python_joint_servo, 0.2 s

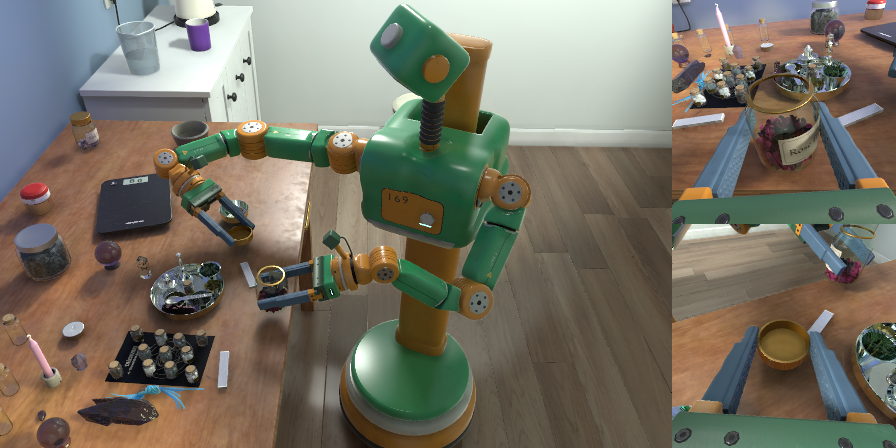R joints 73 87 -78 53 -28 111 -106, 290 -331 50, 14 89 -44, 99 -15 1, 51. L joints 40 -1 -47 102 -145 52 0, 418 -182 58, 45 -85 -26, -88 -47 -1, 60. Torso joints 562. Camera 1015 269 812, -69 -35 -63, -45 90 -1
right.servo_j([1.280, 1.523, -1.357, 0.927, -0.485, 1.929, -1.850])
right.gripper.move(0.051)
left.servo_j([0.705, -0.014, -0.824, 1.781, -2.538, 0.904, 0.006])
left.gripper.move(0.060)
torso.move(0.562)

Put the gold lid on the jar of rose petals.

right.servo_j([1.331, 1.498, -1.290, 0.952, -0.396, 1.952, -1.699])
right.gripper.move(0.041)
left.servo_j([0.706, -0.014, -0.824, 1.782, -2.537, 0.905, 0.006])
left.gripper.move(0.050)
